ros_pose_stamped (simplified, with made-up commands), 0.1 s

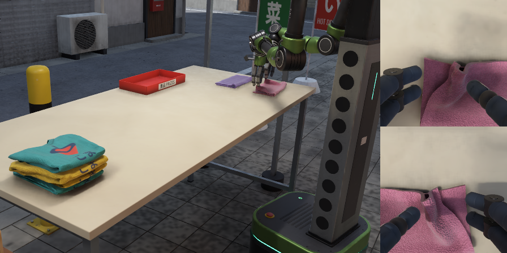R 483 -188 57, 2 0 -100, 36 -93 0, 48, tips 0 -33 145, 12 32 147, -12 31 147. L 418 -19 58, 0 0 -100, 36 -93 0, 47, tips 0 33 146, 12 -31 147, -12 -31 147. Base. Camera -895 1722 603, 67 -65 -35, -68 -73 4
right_pose: {position: {x: 0.4834, y: -0.1878, z: 0.0574}, orientation: {x: 0.983, y: 0.184, z: 0.008, w: 0.001}}
right_gripper: {position: 0.0475}
right_thumb: {thumb_x: 0.0000, thumb_y: -0.0331, thumb_z: 0.1453}
right_index: {index_x: 0.0115, index_y: 0.0316, index_z: 0.1467}
right_middle: {middle_x: -0.0115, middle_y: 0.0314, middle_z: 0.1465}
left_pose: {position: {x: 0.4177, y: -0.0190, z: 0.0576}, orientation: {x: -0.983, y: -0.186, z: -0.002, w: 0.001}}
left_gripper: {position: 0.0475}
left_thumb: {thumb_x: 0.0000, thumb_y: 0.0332, thumb_z: 0.1457}
left_index: {index_x: 0.0115, index_y: -0.0314, index_z: 0.1467}
left_middle: {middle_x: -0.0115, middle_y: -0.0314, middle_z: 0.1468}
base: {forward: 0.0000, left: 0.0000, turn_left: 0.000}

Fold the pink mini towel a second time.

right_pose: {position: {x: 0.4822, y: -0.1848, z: 0.0546}, orientation: {x: 0.983, y: 0.184, z: 0.008, w: 0.001}}
right_gripper: {position: 0.0476}
right_thumb: {thumb_x: 0.0000, thumb_y: -0.0333, thumb_z: 0.1453}
right_index: {index_x: 0.0115, index_y: 0.0311, index_z: 0.1467}
right_middle: {middle_x: -0.0115, middle_y: 0.0310, middle_z: 0.1465}
left_pose: {position: {x: 0.4189, y: -0.0216, z: 0.0540}, orientation: {x: -0.983, y: -0.186, z: -0.002, w: 0.001}}
left_gripper: {position: 0.0478}
left_thumb: {thumb_x: 0.0000, thumb_y: 0.0338, thumb_z: 0.1458}
left_index: {index_x: 0.0115, index_y: -0.0309, index_z: 0.1467}
left_middle: {middle_x: -0.0115, middle_y: -0.0309, middle_z: 0.1468}
base: {forward: 0.0001, left: 0.0000, turn_left: 0.000}
